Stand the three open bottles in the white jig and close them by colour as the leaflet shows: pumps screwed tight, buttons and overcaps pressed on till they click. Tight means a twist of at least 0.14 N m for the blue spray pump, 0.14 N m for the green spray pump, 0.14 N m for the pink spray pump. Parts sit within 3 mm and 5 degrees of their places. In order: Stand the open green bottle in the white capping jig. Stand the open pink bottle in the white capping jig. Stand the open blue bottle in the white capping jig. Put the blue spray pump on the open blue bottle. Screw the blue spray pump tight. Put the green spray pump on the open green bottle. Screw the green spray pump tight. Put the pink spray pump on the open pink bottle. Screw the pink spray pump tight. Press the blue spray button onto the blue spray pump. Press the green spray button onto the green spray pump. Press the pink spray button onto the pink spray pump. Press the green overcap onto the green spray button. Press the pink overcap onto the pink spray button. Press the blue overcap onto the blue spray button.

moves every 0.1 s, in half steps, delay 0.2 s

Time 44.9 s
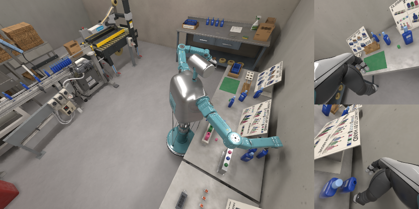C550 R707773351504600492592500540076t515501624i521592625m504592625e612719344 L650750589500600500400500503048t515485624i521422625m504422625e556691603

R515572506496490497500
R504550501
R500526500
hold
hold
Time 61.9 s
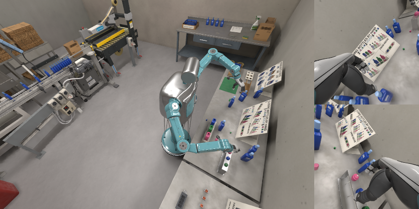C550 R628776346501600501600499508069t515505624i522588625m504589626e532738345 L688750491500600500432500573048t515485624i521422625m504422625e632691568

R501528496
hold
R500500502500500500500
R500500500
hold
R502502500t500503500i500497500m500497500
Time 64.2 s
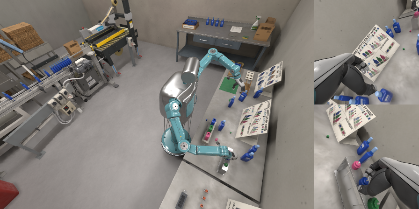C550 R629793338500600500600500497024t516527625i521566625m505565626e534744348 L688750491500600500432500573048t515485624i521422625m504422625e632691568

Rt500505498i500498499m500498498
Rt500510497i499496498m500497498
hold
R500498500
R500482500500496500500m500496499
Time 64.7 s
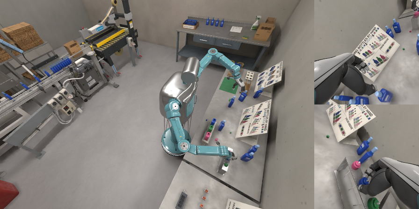C550 R629793338500600500600500497021t516528624i521564625m504564625e534744348 L688750491500600500432500573048t515485624i521422625m504422625e632691568

R500458500500490500500
R500428500500484500500
R500404500500478500500
R500390500500476500500
R500388500500474500500e520446488
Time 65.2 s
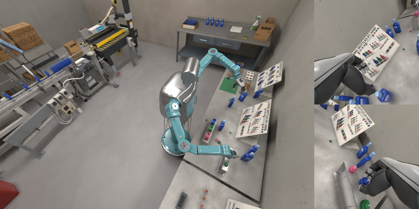C550 R629785338500600500600500504021t515528624i521564625m504564626e534741347 L688750491500600500432500573048t515485624i521422625m504422625e632691568

R500390500500470500500
R500394500500464500500
R499400504502462502500
R501404510502462502500
R502412518500462500500
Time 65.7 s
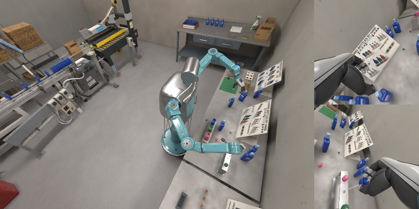C550 R628753338501600500594499534021t515528624i521564625m504564626e540728345 L688750491500600500432500573048t515485624i521422625m504422625e632691568

R501420524500460500500
R500428532500460500500
R499434540500462500500
R500444546500462500500
R499450554500462500500
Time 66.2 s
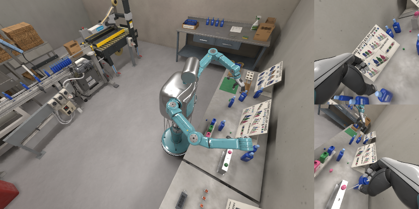C550 R628731344500600501576499565021t515528624i521564625m504564626e552715348 L688750491500600500432500573048t515485624i521422625m504422625e632690568

R500458564500462500500
R499466570500462500500
R498476578500460502500
R499482585500460500500e522486517
R500488595500462500500e518486514
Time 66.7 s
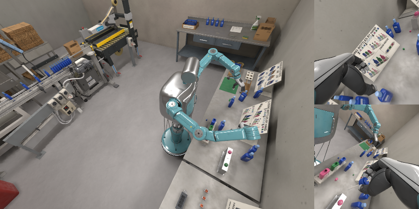C550 R628721359501600501552499585021t515528624i521564625m504564626e560707354 L688750491500600500432500573048t515485624i521422625m504422625e632690568

R499494599500462500500e514484514
R497498602500460500500e523494521
R498500605502462500500e533502528
R498502605502462500500e536498533
R499506601500462500500e534490535
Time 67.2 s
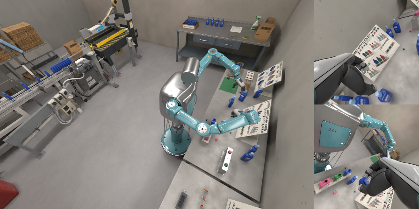C550 R627717386501600500514500599021t515528624i521564625m504564626e566704358 L688750491500600500432500573048t515485624i521422625m504422625e632691568

R498510593500460500500e534486537
R499518587502460500500e530488536
R500526579502462500500e528488536 Le500504500
R499532572500462500500e523486537
R498542562500462500500e527496538
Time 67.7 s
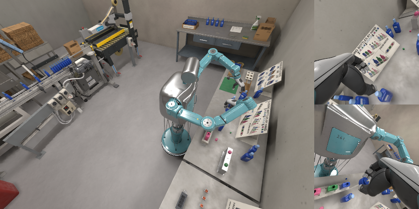C550 R627721411500600500478500598021t515528624i521564625m504564626e575702368 L688750491500600500432500573048t515485624i521422625m504422625e632691568

R499548554502462500500e529508538
R500556548502462500500
R501564540500460500500
R500572532500460500500e520522535
R499580526500462498500e518512531
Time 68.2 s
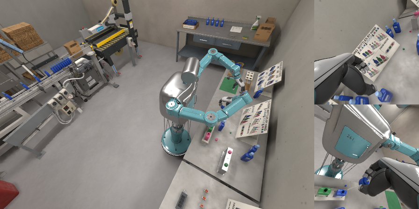C550 R626733427500600501445499584021t515528624i521564625m504564626e582703378 L688750491500600500432500573048t515485624i521422625m504422625e632691568

R500586516500462498500e516506530
R501586510500464500500e514510532
R501572504500478500500
R500550502500490498500
R498526500t499508498i501496499
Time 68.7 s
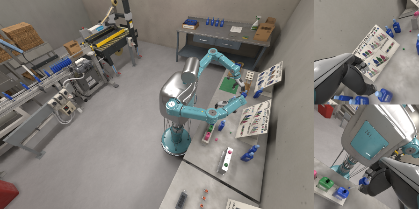C550 R626755432499600501420499561021t515528624i521564625m504564626e587707387 L688750491500600500432500573048t515485624i521422625m504422625e632691568

R500510498
hold
hold
R498506502
R496514503
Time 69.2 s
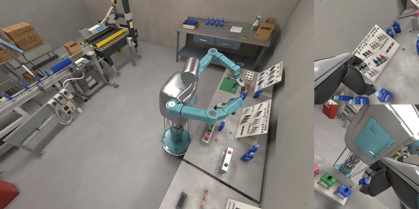C550 R626760432500600501419500559021t514528624i522564625m504564626e587711388 L688750491500600500432500573048t515485624i521422625m504422625e632691568

R496530503
R500548500
R500570498t501508499m500495498
R501588496e501542506
R501590496e501546510
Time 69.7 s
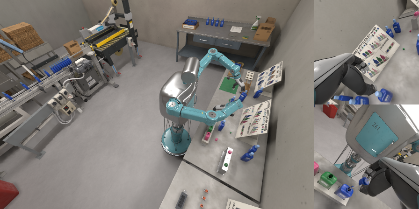C550 R626768432500600501419500559021t514528624i522564625m504564626e587714388 L688750491500600500432500573048t515485624i521422625m504422625e632691568

R503582496e498554514
R500558498e499540510
R500536500e499524508
R500522500
R500516500
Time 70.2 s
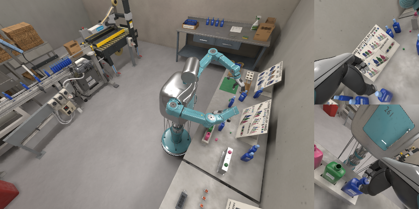C550 R626788431500600501419500559021t515528625i522564625m504564626e587727390 L688750491500600500432500573048t515485624i521422625m504422625e632691568

hold
hold
R500504500498546500500t502508497
R500504500500592502500e457510410
R498502498502614502500
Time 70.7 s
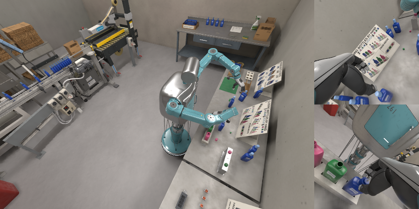C550 R626790432501600500421500561021t515528625i522564625m504564625e586729391 L688750491500600500432500573048t515485624i521422625m504422625e632691568

R498502498502616500500
R498502500502614500500e437486411
R500502500502608500500e456450434
R500500500502588500500e479424461
R500500500502566500500e500416488
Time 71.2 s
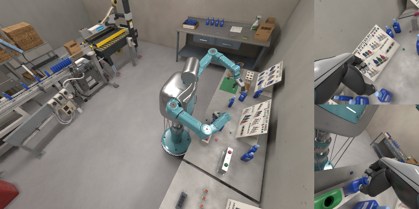C550 R626791432500600499500501600020t515529624i522564625m504563625e573729367 L688750491500600500432500573048t515485624i521422625m504422625e632691568

R500502500502554500500e509418505
R498502498502550500500e505436507
R496502499502548500500
R496502501502552502500
R500502500500556502500
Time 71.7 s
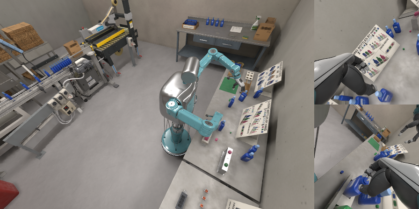C550 R626791432500600500562500579020t516529624i522564625m504563625e572709364 L688750491500600500432500573048t515485624i521422625m504422625e632690568

R502502500500558500500
R500502500500564500500
R500502498500586500500e510558515
R502502498500606500500
R502502500500616500500e544552562
